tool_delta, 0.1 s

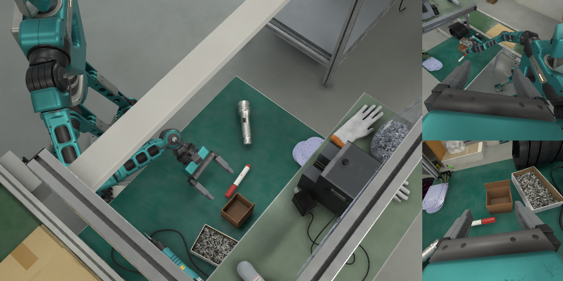R 21 1409 546, 70 53 -48, -58 4 -81, 94. L -154 951 1058, -14 52 -84, -98 3 19, 94. Camera 2269, 0 90 44, 100 0 0

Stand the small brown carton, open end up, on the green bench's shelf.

R491503505492496500500 L500500500
